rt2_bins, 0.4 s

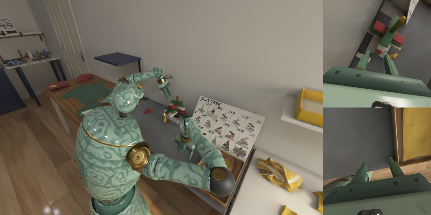R 393 -247 102, 0 0 -100, 21 -98 0, 59. L 647 215 198, 21 -40 -89, -88 -47 1, 41. Base. Camera -44 -625 789, 50 67 -55, 80 -60 -1

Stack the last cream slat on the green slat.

0 128 128 128 128 128 128 118 129 147 124 136 133 181 159 128 128 128
